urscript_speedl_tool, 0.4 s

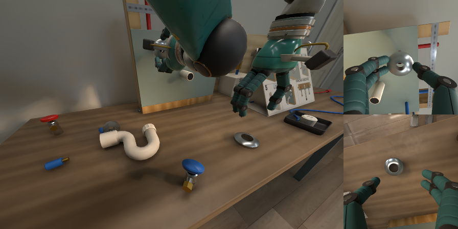R 220 132 268, 0 100 1, -97 1 -22, 82, tips 0 -50 146, 12 49 146, -12 48 147. L -28 3 404, -40 0 92, 16 -98 7, 46, tips 0 32 145, 12 -31 147, -12 -32 146. Base. Head -14 30. Camera 265, 0 50 87, 100 0 0

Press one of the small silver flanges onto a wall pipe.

speedl(in_tool([0.000, 0.000, 0.000, 0.00, 0.00, 0.00]), a=5) # right
rq_move(90) # right
set_thumb([0.000, 0.000, 0.000]) # right
set_index([0.000, 0.000, 0.000]) # right
set_middle([0.000, 0.000, 0.000]) # right
speedl(in_tool([-0.003, -0.003, 0.039, 0.01, 0.02, 0.00]), a=5) # left
rq_move(193) # left
set_thumb([0.000, -0.005, -0.003]) # left
set_index([0.000, 0.003, 0.000]) # left
set_middle([0.000, 0.005, -0.002]) # left
set_base([0.000, 0.000, 0.000])
set_head([0.00, 0.00])
